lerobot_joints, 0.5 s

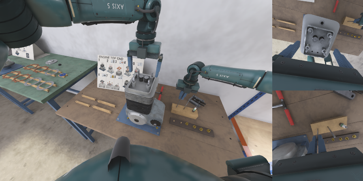R joints 90 62 -102 93 -90 77 58, 475 -355 146, 0 1 -100, -45 -89 -1, 6. L joints 122 -7 -109 63 -52 87 36, 461 -88 368, 0 0 -100, -46 -89 0, 110. Torso joints 349. Base. Head -7 43. Camera 112 -10 582, 73 -9 -68, -13 -99 0
{"right_j1.pos": 89.9, "right_j2.pos": 61.5, "right_j3.pos": -102.5, "right_j4.pos": 92.9, "right_j5.pos": -90.3, "right_j6.pos": 77.2, "right_j7.pos": 57.9, "right_grip.pos": 6, "left_j1.pos": 122.1, "left_j2.pos": -6.8, "left_j3.pos": -108.7, "left_j4.pos": 63.3, "left_j5.pos": -51.8, "left_j6.pos": 86.5, "left_j7.pos": 36.2, "left_grip.pos": 100, "t1.pos": 348.7, "forward.pos": 0.0, "left.pos": 0.0, "turn_left.pos": 0.0, "pan.pos": -7.3, "tilt.pos": 42.9}

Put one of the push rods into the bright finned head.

{"right_j1.pos": 91.3, "right_j2.pos": 61.9, "right_j3.pos": -101.7, "right_j4.pos": 93.6, "right_j5.pos": -89.7, "right_j6.pos": 79.2, "right_j7.pos": 58.1, "right_grip.pos": 0, "left_j1.pos": 122.9, "left_j2.pos": -4.9, "left_j3.pos": -108.4, "left_j4.pos": 64.2, "left_j5.pos": -51.7, "left_j6.pos": 87.4, "left_j7.pos": 35.5, "left_grip.pos": 100, "t1.pos": 348.7, "forward.pos": 0.0, "left.pos": 0.2, "turn_left.pos": 0.0, "pan.pos": -7.1, "tilt.pos": 42.9}
